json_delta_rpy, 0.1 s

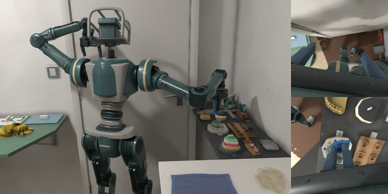R 219 -570 115, 8 6 -100, 70 -71 2, 14. L 193 221 423, 31 6 -95, -3 -100 -7, 110. Base. Camera -1253 -658 632, 90 33 -29, 33 -94 -3

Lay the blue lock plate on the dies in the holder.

{"right": {"position": {"x": -10.8, "y": -3.5, "z": -1.8}, "rotation": {"roll": 0.1, "pitch": -0.4, "yaw": -2.5}, "grip": 0.00}}
